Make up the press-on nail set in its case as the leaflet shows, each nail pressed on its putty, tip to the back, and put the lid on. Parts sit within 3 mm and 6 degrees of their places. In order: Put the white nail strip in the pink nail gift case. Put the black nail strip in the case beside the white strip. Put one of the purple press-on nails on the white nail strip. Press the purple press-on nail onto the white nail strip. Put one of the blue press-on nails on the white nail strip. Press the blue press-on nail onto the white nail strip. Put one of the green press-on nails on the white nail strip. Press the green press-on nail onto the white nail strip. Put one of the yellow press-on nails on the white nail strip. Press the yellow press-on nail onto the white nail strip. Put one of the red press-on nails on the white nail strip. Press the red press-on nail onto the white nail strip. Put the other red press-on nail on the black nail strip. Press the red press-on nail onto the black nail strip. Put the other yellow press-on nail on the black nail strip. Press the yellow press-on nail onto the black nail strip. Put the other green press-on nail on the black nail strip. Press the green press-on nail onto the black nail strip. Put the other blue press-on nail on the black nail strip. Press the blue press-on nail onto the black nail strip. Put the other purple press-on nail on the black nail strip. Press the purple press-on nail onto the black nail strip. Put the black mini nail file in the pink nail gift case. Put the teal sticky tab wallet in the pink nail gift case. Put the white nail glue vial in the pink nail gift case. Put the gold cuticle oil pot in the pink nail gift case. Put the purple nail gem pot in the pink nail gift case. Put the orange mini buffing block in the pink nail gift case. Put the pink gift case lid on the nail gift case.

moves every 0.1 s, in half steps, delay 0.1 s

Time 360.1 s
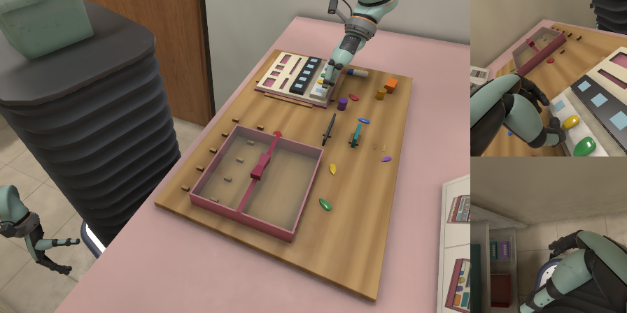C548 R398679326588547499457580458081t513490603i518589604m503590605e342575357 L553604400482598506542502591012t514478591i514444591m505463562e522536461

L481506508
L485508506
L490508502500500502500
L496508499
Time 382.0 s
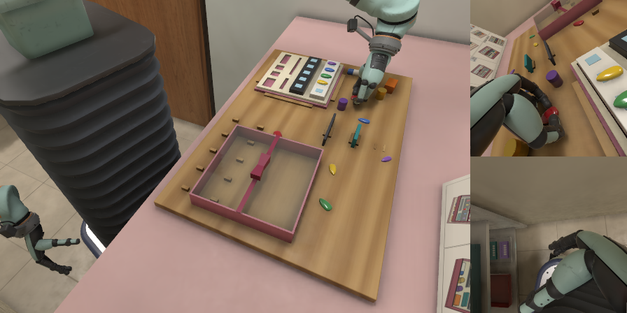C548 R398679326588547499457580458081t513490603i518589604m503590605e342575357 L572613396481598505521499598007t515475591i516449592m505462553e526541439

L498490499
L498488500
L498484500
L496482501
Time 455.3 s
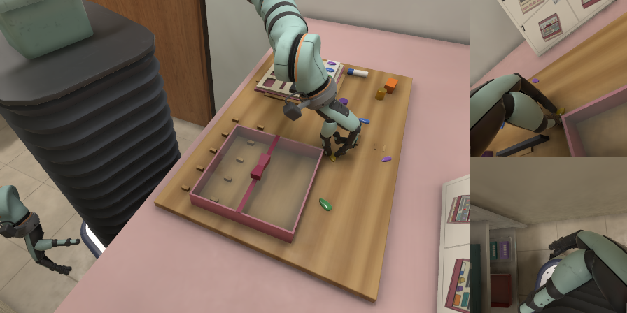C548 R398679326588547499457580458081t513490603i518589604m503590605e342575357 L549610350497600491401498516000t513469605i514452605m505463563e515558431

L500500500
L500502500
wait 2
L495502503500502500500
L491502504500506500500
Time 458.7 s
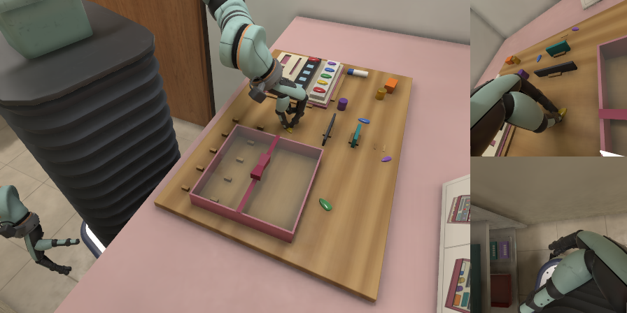C548 R398679326588547499457580458081t513490603i518589604m503590605e342575357 L530610373501600491406498465000t514467604i515456605m505463556e493574441

L498504519500478500500t499498499i499502499e479512497
L498504519500478500500t499499500i499500500m500499500
L498502519502480500500t499500500i500499500m500500502e463518490
L498502519502480500500m500500503e454522486
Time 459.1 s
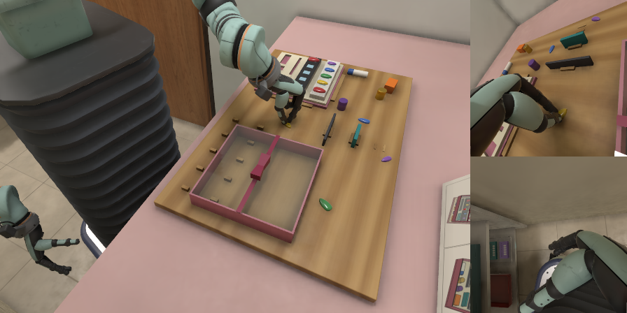C548 R398679326588547499457580458081t513490603i518589604m503590605e342575356 L529610376503600491412498453000t513467604i514456605m505463556e487577440

L496504519500480500500i500498500m500501503e451522483
L497504521502480500500m500500503e453518482
L498502519502480500500t499501500i499498501m500500502e461514482
L500502516502482500500t499500500m500500502e467510483
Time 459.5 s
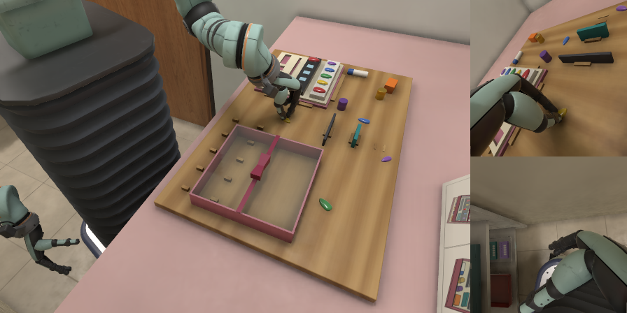C548 R398679326588547499457580458081t513490603i518589604m503590605e342575357 L529610380504600492420498440000t513467604i514455605m505463559e478581436

L499504515500486500500t500499500i500501500m500500501e472508486
L499502513500490500500e477504491
L500498508t499500500
L501492504502498500500i500499500
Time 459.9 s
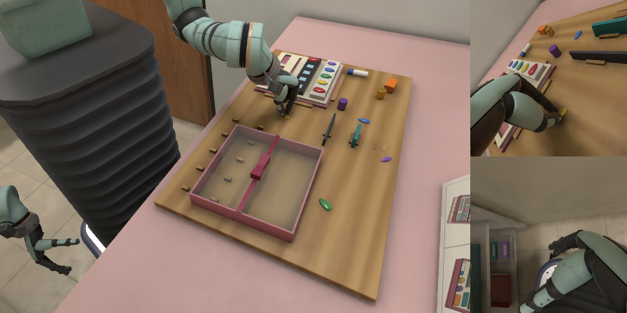C548 R398679326588547499457580458081t513490603i518589604m503590605e342575356 L529609382504600492424498435000t514467604i514455605m505463560e473582433

L499480504t499501500
L496470507
L490470510t500502501i500498501m500500502
L487476513
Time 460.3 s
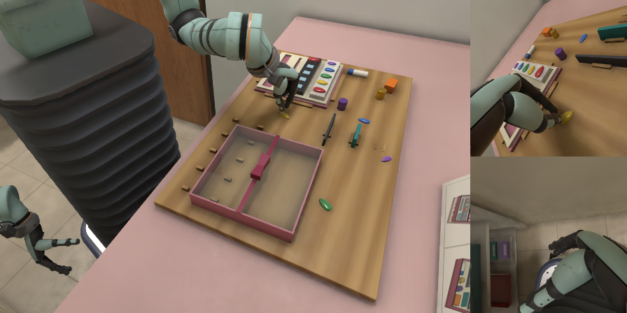C548 R398679326588547499457580458081t513490603i518589604m503590605e342575356 L528605384505600492425498434000t513468604i514454605m505463561e470583432

L490488510t500501500
L497496505
hold
hold
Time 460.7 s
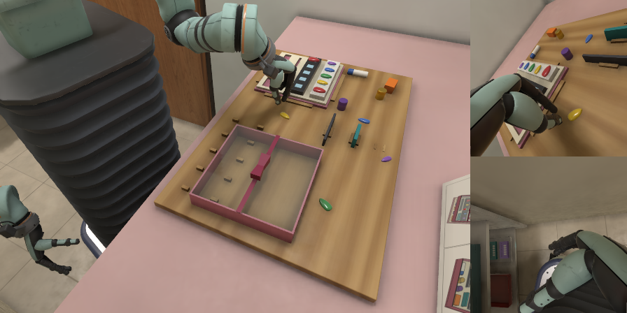C548 R398679326588547499457580458081t513490603i518589604m503590605e342575356 L526603385505600492425499434000t513469604i514452606m505463562e468583432

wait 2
Lt500501500i499498500
Lt500510502i499488502
Lt500524502i499473501
Lt500532501i498467499
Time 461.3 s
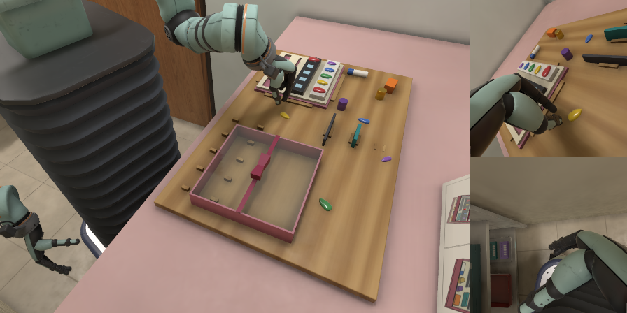C548 R398679326588547499457580458081t513490603i518589604m503590605e342575356 L526603385505600493425499434008t513474605i513445607m505463562e468583432

Lt500531498i500476498
Lt500521496i500483496
Lt500511497
hold
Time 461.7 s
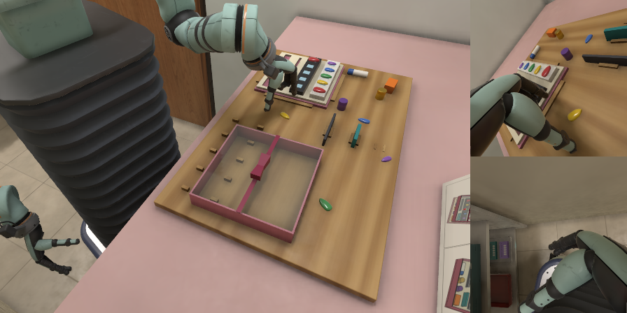C548 R398679326588547499457580458081t513490603i518589604m503590605e342575356 L526603385505600493425499434057t513509604i512415605m505463562e468583432

hold
hold
hold
L502498500500514500500t500493501i500502500
L501498498500528500500t500490499i500507497e534492548
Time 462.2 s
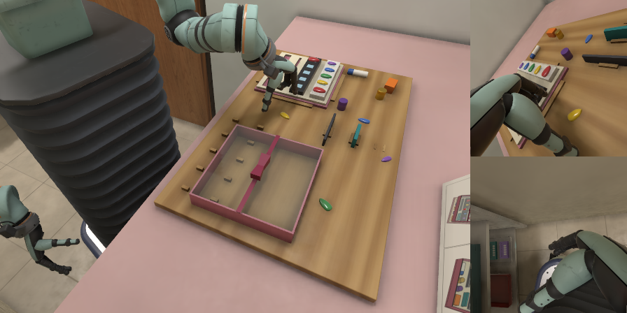C548 R398679326588547499457580458081t513490603i518589604m503590605e342575356 L527603385504600492420499440054t513507604i512417606m505463562e470583434

L502498500498540499500t500487494i500511491
L504498499498552499500t500487487i500509489
L504498499498558500500t500490488i501509488
L503500497496562501500t500489492i501510493e578444591
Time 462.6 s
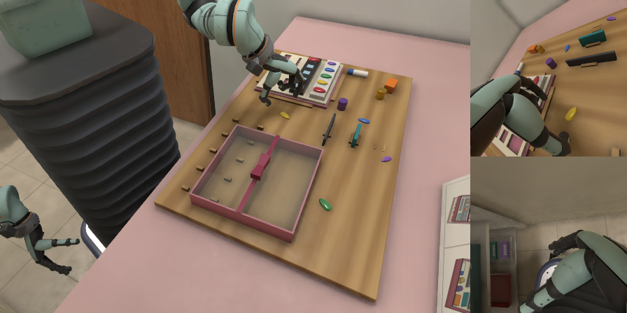C548 R398679326588547499457580458081t513490603i518589604m503590605e342575356 L527603384503600491405500469033t513492594i513429595m505463562e482578450

L503500497496564501500t500490497i501510497
L503498497496564501500t501489499
L503498497497564503500t501497500i501505500
L503496497497564503500i501505500e558420554
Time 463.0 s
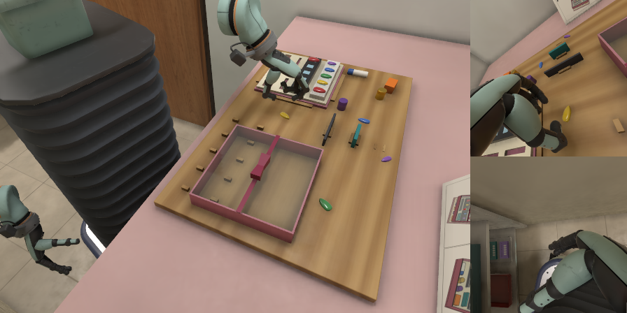C548 R398679326588547499457580458081t513490603i518589604m503590605e342575356 L528604383497599489401499517017t514481591i514439592m505463562e497563466

L503496495497564503500
L505496495496564501500t500499500
L505496495496562501500t500496500
L503498495497560503500t500499500i500501500
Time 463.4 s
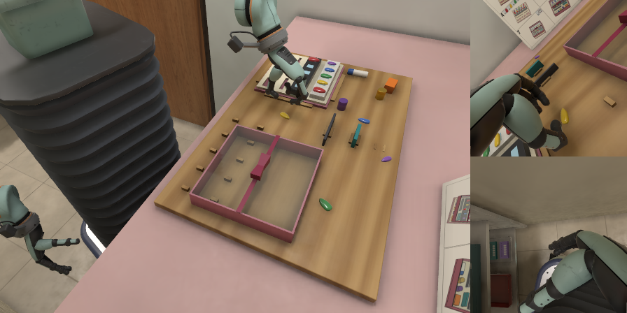C548 R398679326588547499457580458081t513490603i518589604m503590605e342575357 L528604382491599491424499565015t514480591i515443592m505463562e507547474

L503498495499558502500t500498499i500503499m500500499
L503498495499554502500t500499500i499500500m500500501
L503496495497548503500t500498499i500501499m500501500
L503496495497544503500t501499500i500499500m500500501
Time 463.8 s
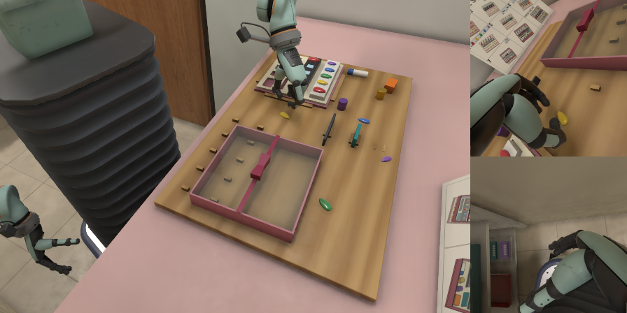C548 R398679326588547499457580458081t513490603i518589604m503590605e342575357 L528604382487599494450499587012t514479590i514444591m505464562e515535474

L503496497499540502500t500499500
L503496497500536502500
L503496495500532502500
L501496496498530500500
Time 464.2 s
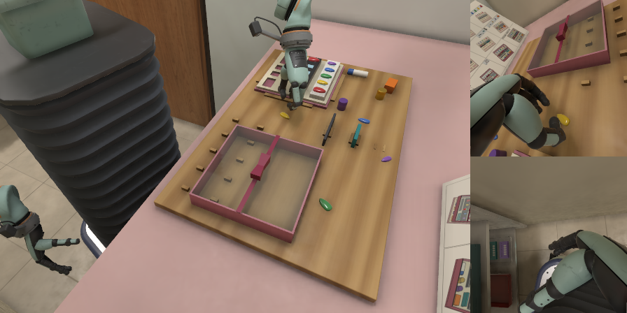C548 R398679326588547499457580458081t513490603i518589604m503590605e342575357 L529604381485599498479499598012t514478590i514444591m505463563e520528469

L501496496498532500500
L501498498500536502500
L501498496500542502500
L499496494500550502500
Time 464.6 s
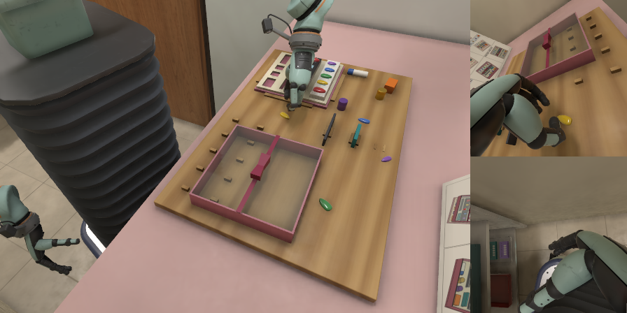C548 R398679326588547499457580458081t513490603i518589604m503590605e342575357 L530605381484599502508499600012t514478590i514444591m505463563e522528465

L499496494500556502500
L501498494500560502500
L501498494500562502500
L501498494500562502500
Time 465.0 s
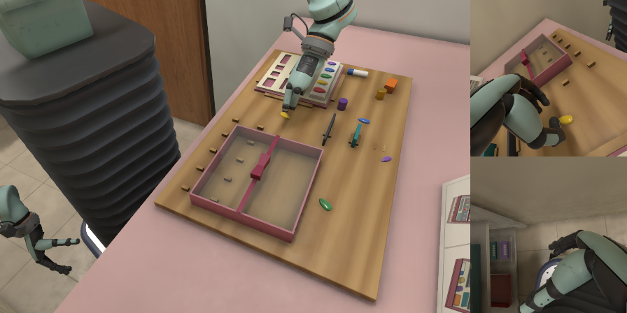C548 R398679326588547499457580458081t513490603i518589604m503590605e342575357 L530605380484598508546500589012t514478590i514444591m505463563e525533457

L501498494502556501500
L501500496502548500500
L500506498502536500500
L500510498502526500500
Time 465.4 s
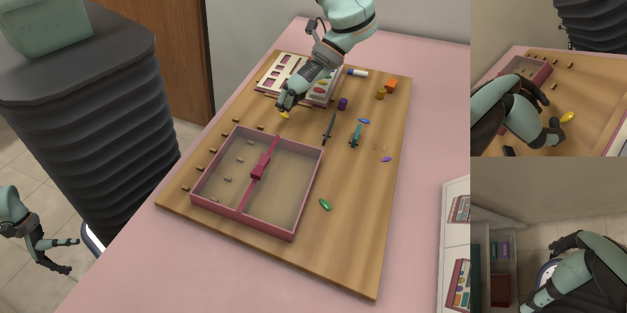C548 R398679326588547499457580458081t513490603i518589604m503590605e342575357 L530606379488598514576500565012t514478590i514444591m505463563e527536447

L500504498502514500500
L498500500
hold
hold
L492504508
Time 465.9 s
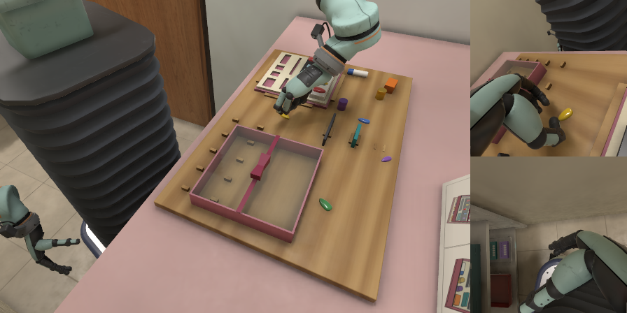C548 R398679326588547499457580458081t513490603i518589604m503590605e342575357 L530607379488598515579500561012t514478590i514444591m505463563e527537445

L487512513501498498500
L487516513
L488518511
L492518508502500500500
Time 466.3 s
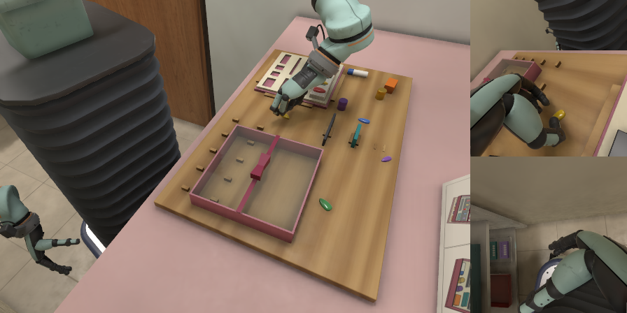C548 R398679326588547499457580458081t513490603i518589604m503590605e342575357 L528611382489598516578499562012t514478590i514444591m505463563e526538447

L495514503
L498510500
L500506498
hold
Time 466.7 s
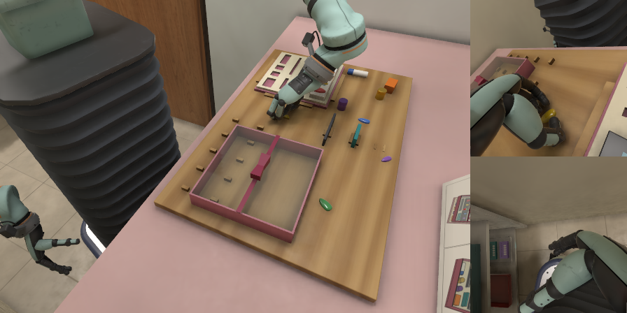C548 R398679326588547499457580458081t513490603i518589604m503590605e342575357 L528614382489598516578498562012t514478590i515444591m505463563e525540447

L498500500i500499501
hold
hold
Lt500495501i500504501
hold
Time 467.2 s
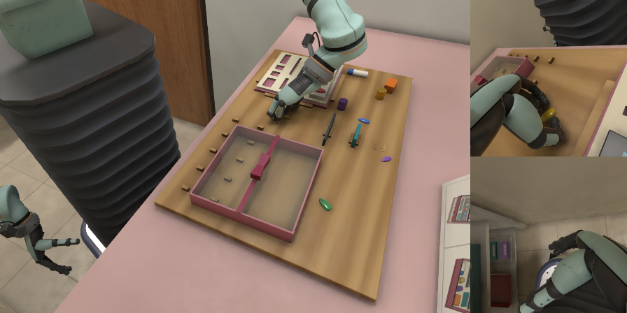C548 R398679326588547499457580458081t513490603i518589604m503590605e342575357 L528613382489598516578498562009t514476590i515445591m505463563e525540447

Li500504500
Lt500498500i500505500
hold
Lt500499500i500505500
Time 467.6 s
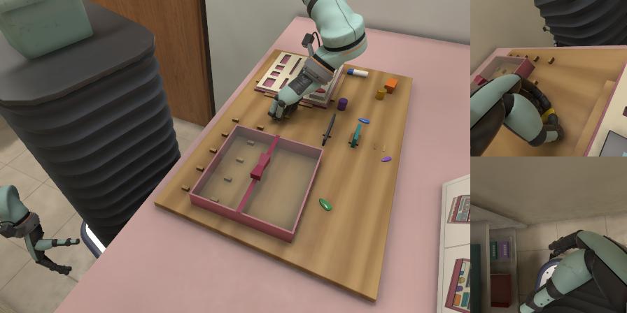C548 R398679326588547499457580458081t513490603i518589604m503590605e342575357 L528614382489598516578498562003t514473590i515450591m505463563e525540447

Lt500498500i500504500
Lt500501500i500501500
Lt501497498i501503498m500500498
Lt501494497i501506496m500500497
Lt501493497i501507496
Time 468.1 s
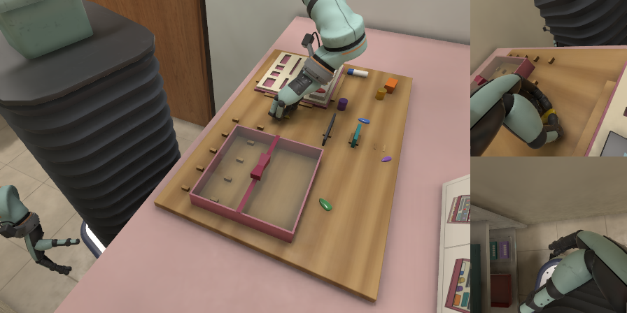C548 R398679326588547499457580458081t513490603i518589604m503590605e342575357 L528614382489598516578498562003t515473590i515451591m505463561e525540447

Lt501491497i502508497m500500497
hold
Li501508496m500500497
hold
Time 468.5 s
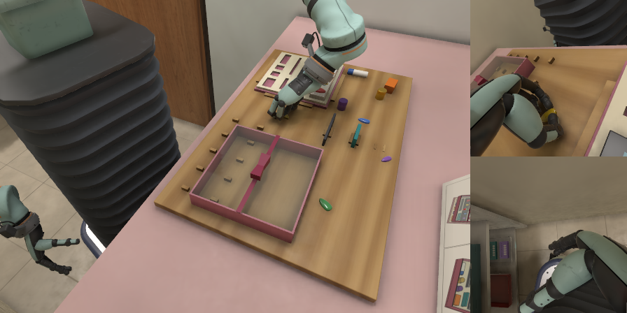C548 R398679326588547499457580458081t513490603i518589604m503590605e342575357 L528613382489598516578498562003t514473590i516452592m505463557e525540447

hold
Lt501492496m500500497
hold
hold
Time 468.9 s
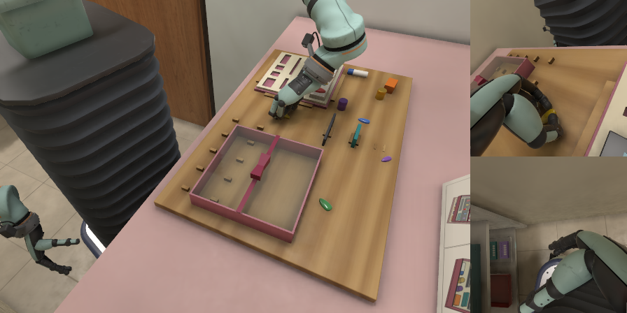C548 R398679326588547499457580458081t513490603i518589604m503590605e342575357 L528613382490598516578498562003t515473590i515452591m505463554e525540447

Lm500499498
L500498500
L500496500
L500494500e502492501
Lt501493497i501507497e504490501
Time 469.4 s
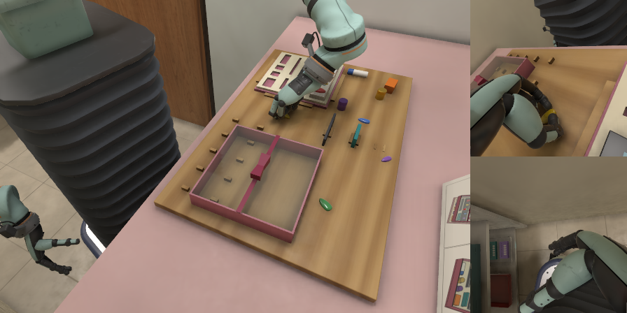C548 R398679326588547499457580458081t513490603i518589604m503590605e342575357 L528613382489598516578498562004t515473590i515452591m505462553e525539447

L498492500t501495498i501504498
Lt501496498
Lt500496498m500500501
hold
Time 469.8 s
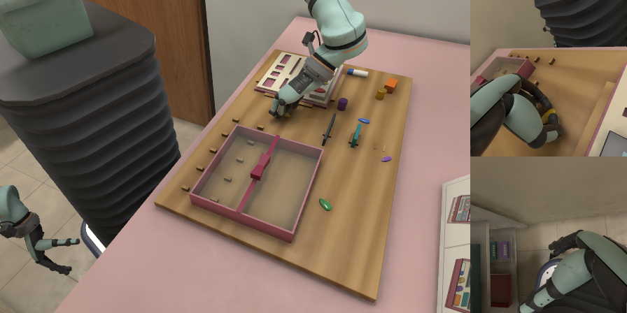C548 R398679326588547499457580458081t513490603i518589604m503590605e342575357 L528613382490598516578498562004t515473590i516452592m505462553e526539447

hold
L500496502500498500500
L501496506
L500494508500498500500
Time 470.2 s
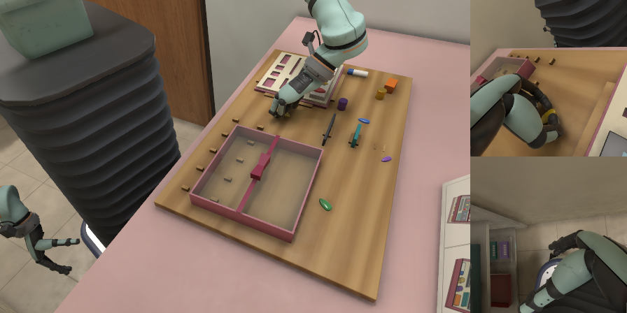C548 R398679326588547499457580458081t513490603i518589604m503590605e342575357 L528613383489598516578498563004t515473590i516452592m505462554e526538447

L500494508500496500500
L501494506
hold
hold
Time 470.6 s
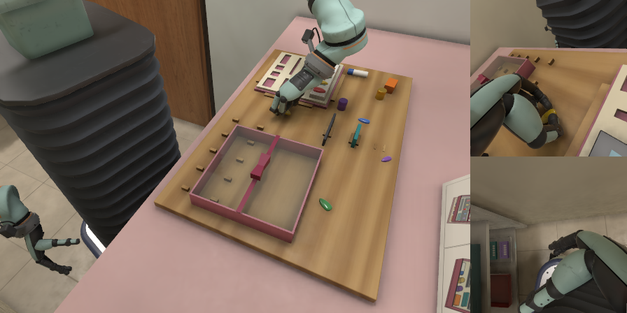C548 R398679326588547499457580458081t513490603i518589604m503590605e342575357 L528612384489598516577498564004t515473590i516452592m505462554e526538449

hold
L499496502
L501494504
L501490506500498500500
L502488508
